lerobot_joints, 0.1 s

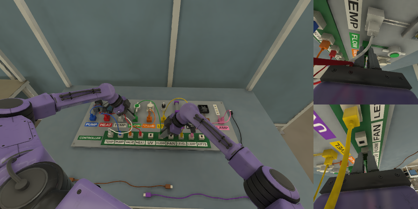R joints 64 -6 101 54 -69 -83 -38, 482 178 52, -21 46 -86, -91 -42 0, 15. L joints 81 77 75 90 -46 -60 -52, 508 384 53, 21 -46 -87, 91 42 0, 15. Torso joints 735. Base. Camera 123 36 690, 61 30 -73, 45 -89 0
{"right_j1.pos": 64.2, "right_j2.pos": -5.7, "right_j3.pos": 101.3, "right_j4.pos": 54.5, "right_j5.pos": -68.6, "right_j6.pos": -82.7, "right_j7.pos": -37.8, "right_grip.pos": 16, "left_j1.pos": 81.4, "left_j2.pos": 77.3, "left_j3.pos": 74.9, "left_j4.pos": 90.3, "left_j5.pos": -45.8, "left_j6.pos": -59.6, "left_j7.pos": -51.8, "left_grip.pos": 16, "t1.pos": 734.9, "forward.pos": 0.0, "left.pos": 0.0, "turn_left.pos": 0.0}

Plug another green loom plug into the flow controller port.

{"right_j1.pos": 64.4, "right_j2.pos": -5.5, "right_j3.pos": 101.3, "right_j4.pos": 54.8, "right_j5.pos": -68.7, "right_j6.pos": -82.7, "right_j7.pos": -37.6, "right_grip.pos": 0, "left_j1.pos": 81.6, "left_j2.pos": 77.6, "left_j3.pos": 74.9, "left_j4.pos": 90.7, "left_j5.pos": -46.3, "left_j6.pos": -59.5, "left_j7.pos": -51.6, "left_grip.pos": 0, "t1.pos": 736.2, "forward.pos": 0.0, "left.pos": 0.0, "turn_left.pos": 0.0}
